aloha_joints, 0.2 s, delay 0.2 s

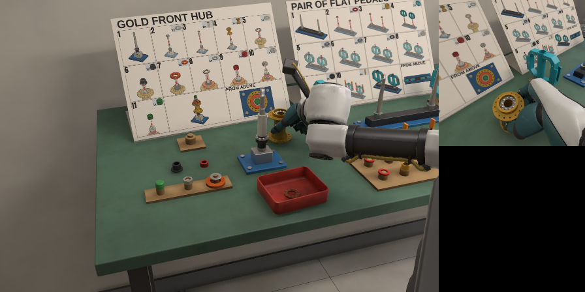R joints -2 30 80 -24 -49 133, 461 -544 30, 70 -7 -71, -10 -99 0, 10, tips 15 28 124, 16 63 125, 7 44 70, -10 40 62, -21 40 56. Torso joints 457. Base. Camera 164 245 458, 44 -75 -50, -87 -49 -4
[-0.041, 0.515, 1.398, -0.414, -0.861, 2.313, 0.10, 0.015, 0.028, 0.124, 0.016, 0.063, 0.125, 0.007, 0.044, 0.070, -0.010, 0.040, 0.062, -0.021, 0.040, 0.056, 0.457, 0.000, 0.000, 0.000]

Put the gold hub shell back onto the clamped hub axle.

[-0.070, 0.590, 1.565, -0.307, -0.996, 2.261, 0.00, 0.017, 0.046, 0.119, 0.018, 0.046, 0.119, 0.007, 0.044, 0.066, -0.010, 0.041, 0.058, -0.021, 0.040, 0.053, 0.457, 0.000, 0.000, 0.000]
